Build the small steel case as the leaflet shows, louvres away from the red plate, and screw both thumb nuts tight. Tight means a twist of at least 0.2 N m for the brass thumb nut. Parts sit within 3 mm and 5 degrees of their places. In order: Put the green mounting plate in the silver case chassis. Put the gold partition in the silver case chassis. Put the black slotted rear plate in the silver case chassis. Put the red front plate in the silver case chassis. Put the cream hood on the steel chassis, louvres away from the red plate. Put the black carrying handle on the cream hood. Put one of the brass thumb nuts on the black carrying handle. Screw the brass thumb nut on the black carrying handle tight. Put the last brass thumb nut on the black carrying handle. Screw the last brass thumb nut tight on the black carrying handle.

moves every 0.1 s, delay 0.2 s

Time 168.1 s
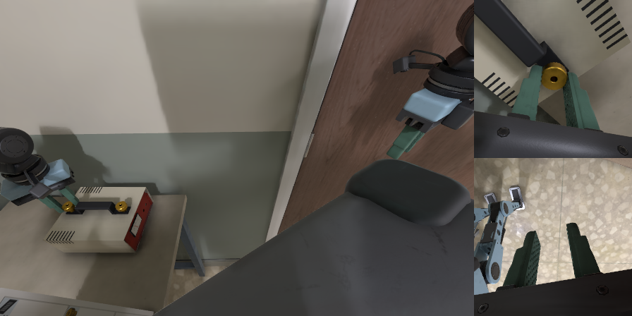C545 R582568321500600500586500551030e637546280 L387616319500600500419500441030e382557242

L499501497500444501500
L500500498500443500500
L500500498500444500500
L500500497500444500500e499501498
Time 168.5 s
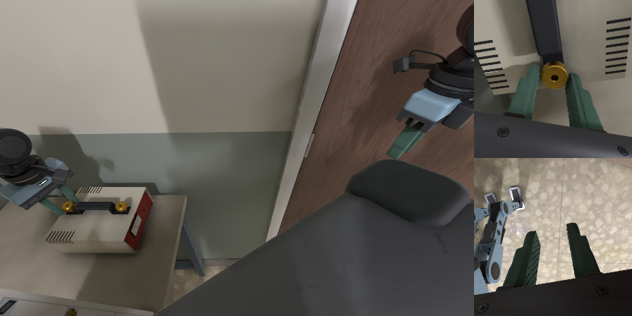C546 R582567321500600500586500551030e637546280 L386616319500600500472500404030e382558241

L501500497500444500500
L501499498500444500500
L502501499500456500470
L500500500500492500500
